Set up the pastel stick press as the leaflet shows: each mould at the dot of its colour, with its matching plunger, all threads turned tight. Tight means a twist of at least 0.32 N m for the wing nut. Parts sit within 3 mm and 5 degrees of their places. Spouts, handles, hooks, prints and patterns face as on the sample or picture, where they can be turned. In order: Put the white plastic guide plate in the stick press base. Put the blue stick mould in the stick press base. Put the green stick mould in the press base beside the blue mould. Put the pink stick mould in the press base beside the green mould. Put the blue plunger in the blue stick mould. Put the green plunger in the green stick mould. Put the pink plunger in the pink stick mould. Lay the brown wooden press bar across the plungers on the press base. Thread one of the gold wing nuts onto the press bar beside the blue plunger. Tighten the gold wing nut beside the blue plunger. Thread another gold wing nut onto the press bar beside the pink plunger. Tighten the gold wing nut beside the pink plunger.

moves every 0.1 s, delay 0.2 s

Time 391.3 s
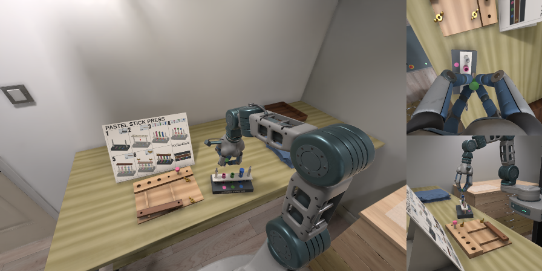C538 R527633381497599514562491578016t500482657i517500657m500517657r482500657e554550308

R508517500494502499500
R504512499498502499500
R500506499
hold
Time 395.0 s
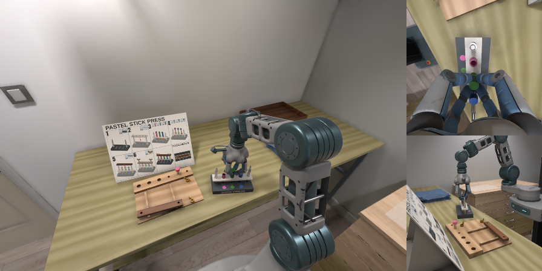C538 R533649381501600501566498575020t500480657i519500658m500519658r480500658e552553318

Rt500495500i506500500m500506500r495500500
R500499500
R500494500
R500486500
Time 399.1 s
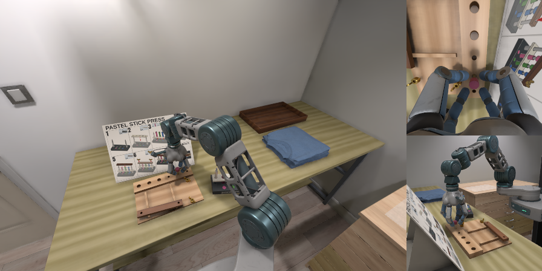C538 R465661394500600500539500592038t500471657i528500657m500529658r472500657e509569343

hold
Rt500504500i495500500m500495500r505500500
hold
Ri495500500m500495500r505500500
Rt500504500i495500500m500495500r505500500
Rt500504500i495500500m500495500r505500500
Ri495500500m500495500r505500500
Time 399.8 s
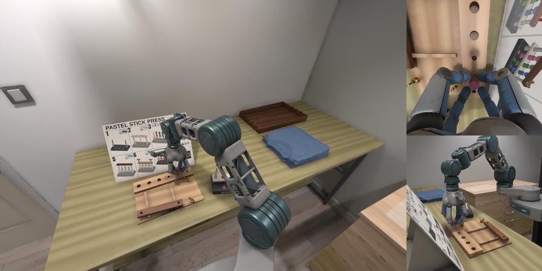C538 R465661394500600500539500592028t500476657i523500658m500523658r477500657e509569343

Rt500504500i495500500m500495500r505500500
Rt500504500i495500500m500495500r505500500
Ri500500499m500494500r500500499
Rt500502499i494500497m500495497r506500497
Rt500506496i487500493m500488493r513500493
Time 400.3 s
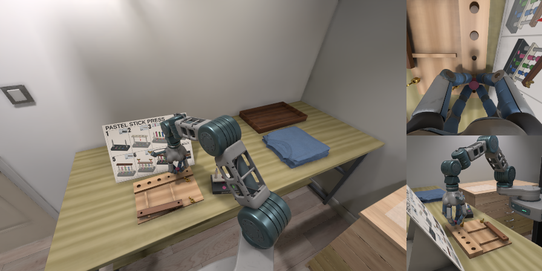C538 R465661394500600500539500592019t500480658i519500658m500518659r481500658e509569343

Rt500510494i481500490m500482489r519500490
R500496500t500511494i481500490
R500490500t500510495
R502482500501501500500
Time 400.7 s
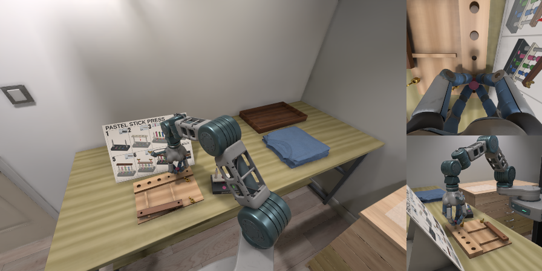C538 R465661394500600500539500592016t500481656i518500657m500517657r482500657e509569343

R505473499502502501500
R512472497506503504500
R521479494511504508500
R528486492514504511500
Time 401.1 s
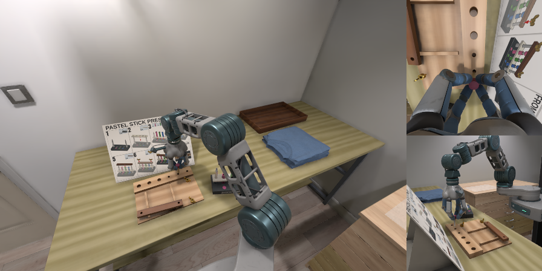C538 R466652393498600503540498591016t500481656i518500657m500517657r482500657e511566341

R531487491515504511500
R535486490516504510500
R540484488516505509500
R546481487512506506500
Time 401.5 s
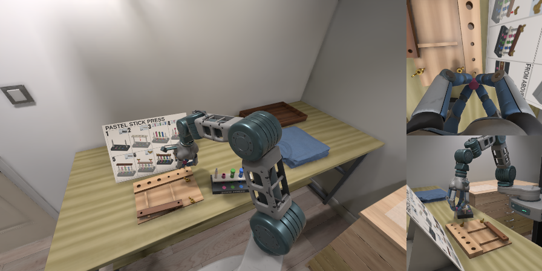C538 R479645390483595526548484587016t500481656i518500657m500517657r482500657e533554323

R549480488506506502500
R549480489499506498500
R547480490491506494500
R543482491485506492500
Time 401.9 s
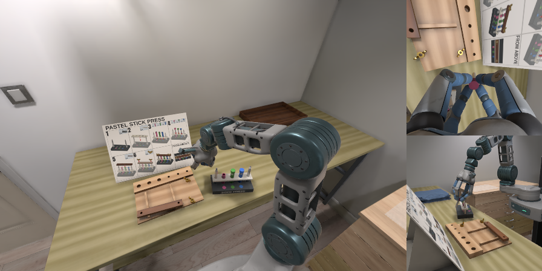C538 R499637385482591538556477580016t500481656i518500657m500517657r482500657e549550307

R536485493483505492500
R531490495482505492500
R528497496481505493500
R522506497483505494500e495507523
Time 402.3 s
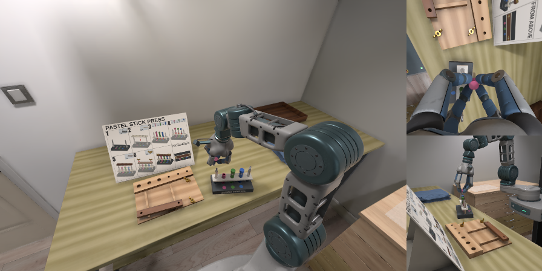C538 R515631381494598519560489579016t500481656i517500657m500517657r482500657e551550307

R516517498488504496500
R510521498493504498500
R504519499497503499500
R501512500499502500500
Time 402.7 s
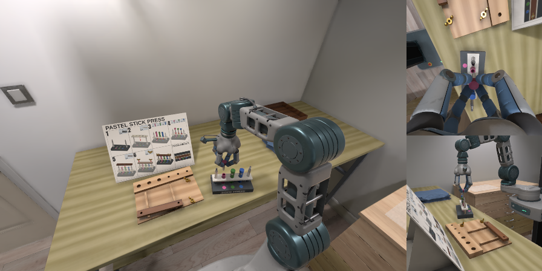C538 R523636380500600501565499576016t500481656i517500657m500517657r482500657e550552315

R500506499
hold
hold
hold
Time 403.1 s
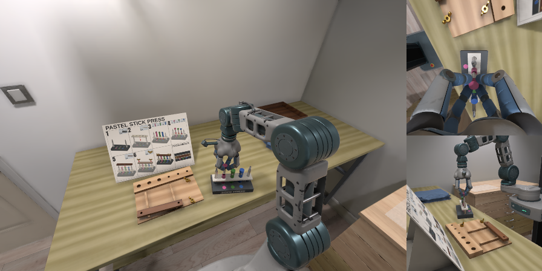C538 R523640379500600500566500575016t500481656i517500657m500517657r482500657e550552316

hold
R500501501500500499500
R500502501
R499503501
R499503500i482499491r518499491
R500504500
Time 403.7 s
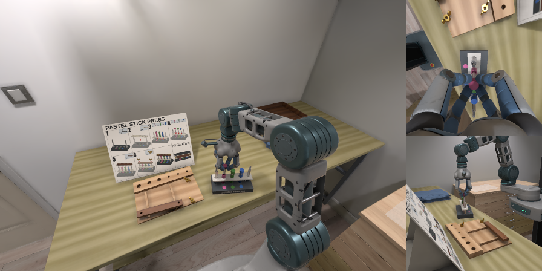C538 R523640380501600500566499575016t500481656i517500657m500517657r482500657e549553317

R500505500
R500505500
R500505500
R500505500i482499491r518499491
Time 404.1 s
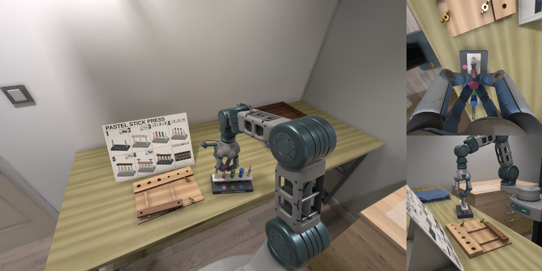C538 R523642380501600500566499575016t500481656i518500657m500517657r482500657e549553317

R500505500i482499491r518499491
R500505500i482499491r518499491
R500505500i482499491r518499491
R500505500i482499491r518499491
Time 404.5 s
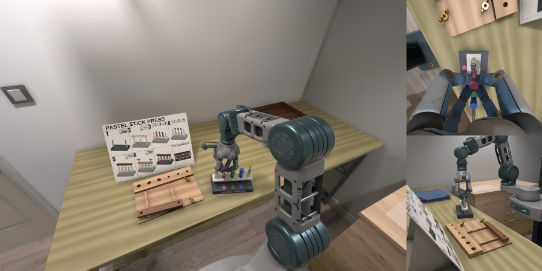C538 R523644380501600500566499575016t500481656i518500657m500517657r482500657e549553318

R500505500i482499491r518499491
R500505500i482499491r518499491
R500505500i482498491r518498491
R500505500i482498491r518498491
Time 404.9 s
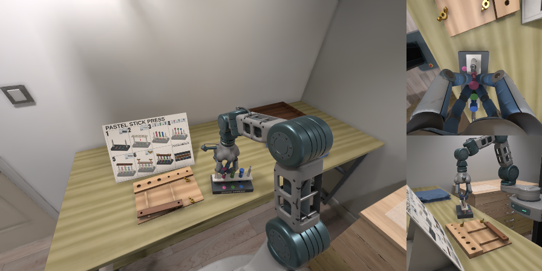C538 R523647380501600500566500575016t500481656i518500657m500517657r482500657e548553319

R500505500i482498491r518498491
R500504499i482498491r518498491
Ri482498491r518498491
R500501500i482498491r518498491
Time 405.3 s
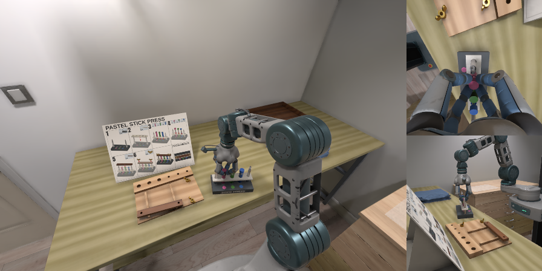C538 R523649380501600500566499575016t500481656i518500657m500517657r482500657e548554319

Ri482498491r518498491
Ri482498491r518498491
Ri482498491r518498491
Ri482498491r518498491
Ri482498491r518498491
Ri482498491r518498491
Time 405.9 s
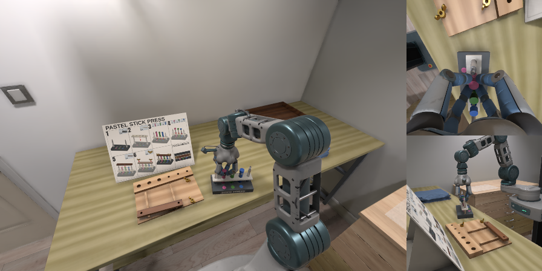C538 R523649380501600500566499575017t500481656i518500657m500517657r482500657e548554320

Ri482498491r518498491
Ri482498491r518498491
Ri482498491r518498491
Ri482498491r518498491
Ri482498491r518498491
Ri482498491r518498491
Ri482498490r518498490
Ri482498490r518498490
Ri482498491r518498491
Ri482498491r518498491
Ri482498491r518498491
Ri482498491r518498491
Ri482498491r518498491
Ri482498490r518498490
Ri482498490r518498490
Ri482498491r518498491
Ri482497491r518497491
Ri482497491r518497491
Ri482497491r518497491
Ri482497490r518497490
Ri482497490r518497490
Ri482497491r518497491
Ri482497491r518497491
Ri482497491r518497491
Ri482497490r518497490
Ri482497490r518497490
Ri482497491r518497491
Ri482497491r518497491
Ri482497491r518497491
Ri482497490r518497490
Ri482497490r518497490
Ri482497490r518497490
Ri482497491r518497491
Ri482497491r518497491
Ri482497490r518497490
Ri482497490r518497490
Ri482497490r518497490
Ri482497490r518497490
Ri482497490r518497490
Ri482497490r518497490
Ri482497490r518497490
Ri482497490r518497490
Ri482497490r518497490
Ri482497490r518497490
Ri482497490r518497490
Ri482497490m500484491r518497490
Ri482497490r518497490
Ri482497490r518497490
Ri482497490r518497490
Ri482497490r518497490
Ri482497490r518497490
Ri482497490r518497490
Ri482497490r518497490
Ri482497490r518497490
Ri482497490r518497490
Ri482497490r518497490
Ri482497490r518497490
Ri482497490r518497490
Ri482497490r518497490
Ri482497490r518497490
Ri482497490r518497490
Ri482497490r518497490
Ri482497490r518497490
Ri482497490r518497490
Ri482497490r518497490
Ri482497490r518497490
Ri482496490r518496490
Ri482496490r518496490
Ri482496490r518496490
Ri482496490r518496490
Ri482496490r518496490
Ri482496490r518496490
Ri482496490r518496490
Ri482496490r518496490
Rt500510495i482496490r518496490
Ri482496490r518496490
Rt500505498i491498496m500492496r509498496
Rt500499500i499500500m500499500r500500501
Rt500498500i502500500m500502500r498500500
Rt500496500i504500500m500504500r496500500
Rt500489500i512500499m500513499r488500499
Rt500481500i521500499m500520499r480500499
Rt500487501i516500500m500517500r484500500
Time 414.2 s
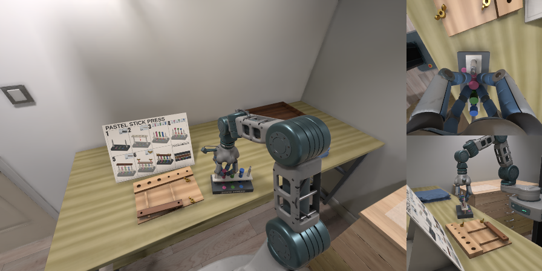C538 R523649380501600500566499575023t500478657i521500657m500520657r479500658e548554319

Rm500510500r491500500
hold
hold
R500496500
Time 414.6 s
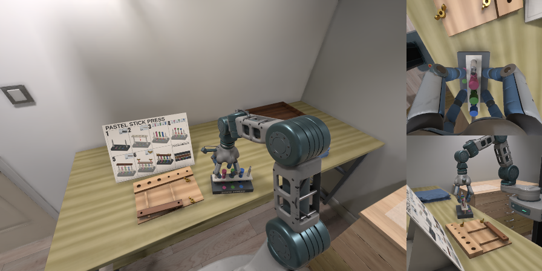C538 R523649380501600500566499575056t500463658i538500657m500537657r463500657e548554320

R500491500
R500481500
R500471500500499500500
R495470497504498501500
R486478491510497503500
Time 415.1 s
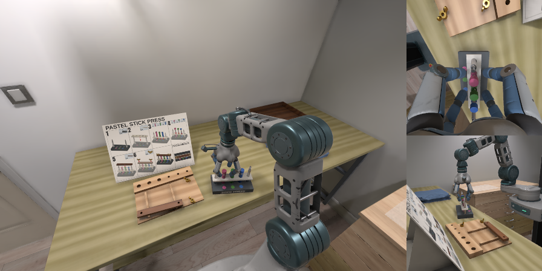C538 R523644380501600500566499575056t500463658i538500657m500538657r463500657e549553317

R478489486515497505500
R474499485517497506500
R472506485518498507500
R470508484517498509500
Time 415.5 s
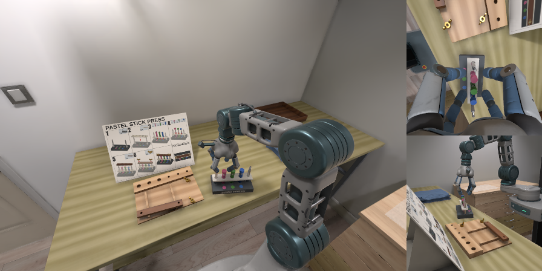C538 R516636377495599516563490577056t500463658i538500657m500538657r463500657e553549305

R467509481516497510500
R463511479515496511500
R458512478511495511500
R454512477506494510500
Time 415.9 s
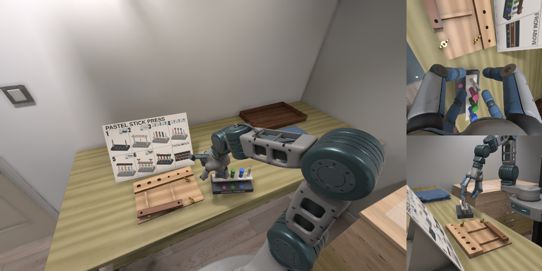C538 R503639370483590539562479575056t500463658i538500657m500538657r463500657e557549297

R452512477500494507500
R451512477494495503500
R453512478489495498500
R456511480485495494500e461506519
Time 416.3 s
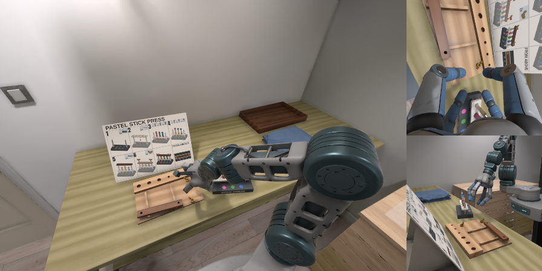C538 R483644361469585543559482579056t500463658i538500657m500538657r463500657e551549301

R461509483484496491500
R466507485485497489500
R467507487486497487500
R470508488487497486500
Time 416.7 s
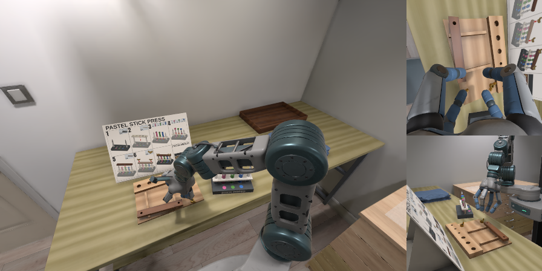C538 R465649352476594523553493585056t500463658i538500657m500538657r463500657e534552310

R474512489489498487500
R478518491491498489500
R485520494494498492500
R492518497497498496500
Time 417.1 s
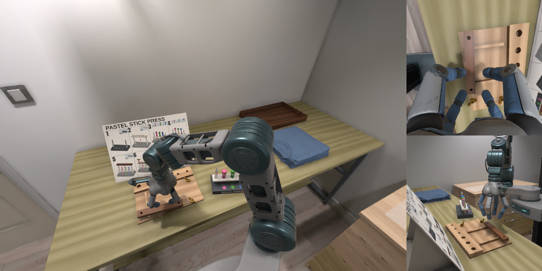C538 R455652347492599506550498587056t500463658i538500657m500538657r463500657e519555317

R498512499
R500506500
R501501500500500500500
hold
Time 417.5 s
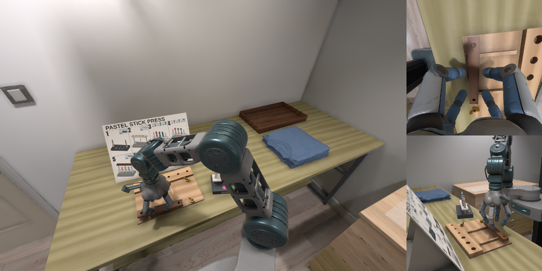C538 R451660345500600500547500588056t500463658i538500657m500538657r463500657e509559321

R500500500
R500501500
R500506500
R500511499
R499514499
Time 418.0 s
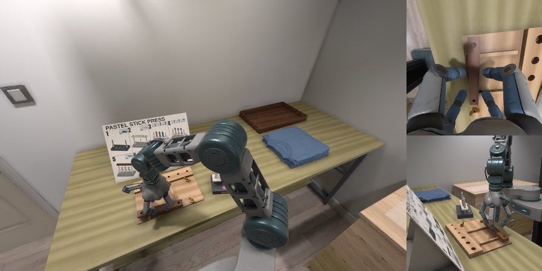C538 R451661345500600500547500588056t500463658i538500657m500538657r463500657e509560321

R500515500
R500514500
R501512500
R500507500
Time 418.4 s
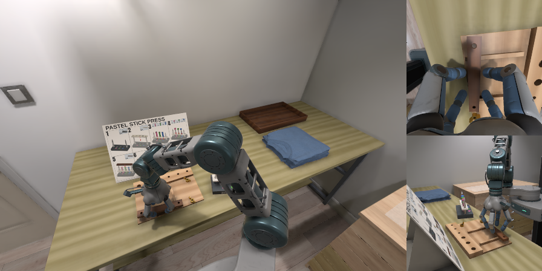C538 R451667345500600500547500588056t500463658i538500657m500538657r463500657e506561322

hold
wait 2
Rt500512500i488500500m500489500r511500500
hold
Rt500513500i488500500m500489500r512500500
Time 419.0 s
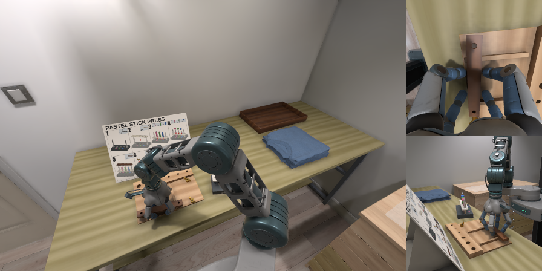C538 R451669345500600500547500588055t500463658i538500657m500537657r463500657e505562322

Rt500503499i497500499m500498499r503500499
Rt500508496i488500494m500489495r511500495
R500501500t500513492i479500489m500480490r519500490
R500497500t500515492i476500488m500477489r522500489
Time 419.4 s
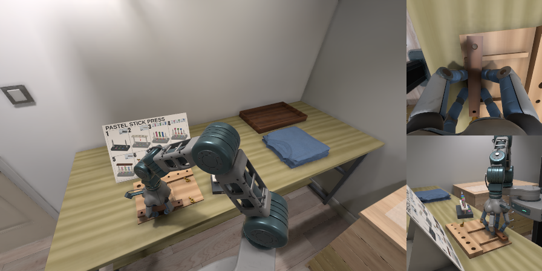C538 R451669345500600500547500588042t500471659i532500659m500532658r470500658e505562322

R500491500m500479490
R502480501500501501500t500514494i478500490r520500491
R505468502502502503500
R514467505505503507500
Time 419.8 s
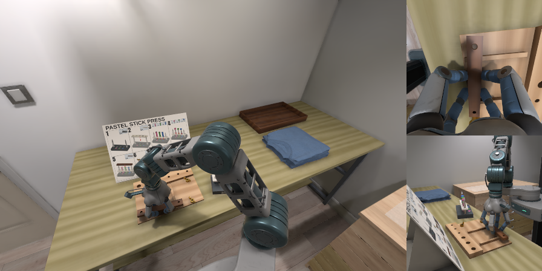C538 R451666345500600500547500588039t500472656i530500657m500530657r472500657e507560322

R523476508508503511500
R531485511511502513500
R534489513513502513500
R536490513514502512500
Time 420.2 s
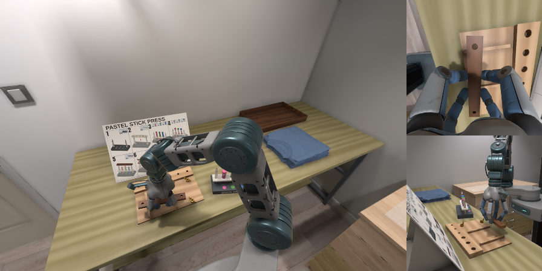C538 R458655348488599509551498586039t500472656i530500657m500530657r471500657e525554315

R538489514514503511500
R541488516515504510500
R545487518515504507500
R548486519513504503500
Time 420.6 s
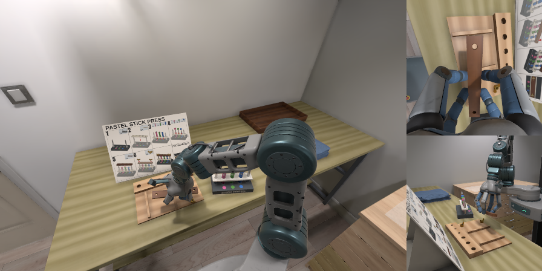C538 R473650354472591529555490583039t500472656i530500657m500530657r471500657e545550304

R549486520509505499500
R549486521504505495500
R548485522499505492500
R547485522494505490500
